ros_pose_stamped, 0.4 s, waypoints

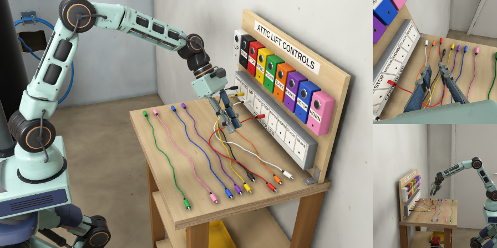R 630 -98 133, 34 -51 -79, -84 -54 0, 24. Base. Camera 159 -1032 823, 27 79 -55, 95 -32 0
pose: {position: {x: 0.6297, y: -0.0975, z: 0.1335}, orientation: {x: 0.831, y: -0.452, z: 0.286, w: 0.153}}
gripper: {position: 0.0245}
base: {forward: 0.0000, left: 0.0000, turn_left: 0.000}

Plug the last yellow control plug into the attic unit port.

pose: {position: {x: 0.6094, y: -0.2321, z: 0.0692}, orientation: {x: 0.734, y: -0.597, z: 0.251, w: 0.204}}
base: {forward: 0.0001, left: 0.0000, turn_left: 0.000}
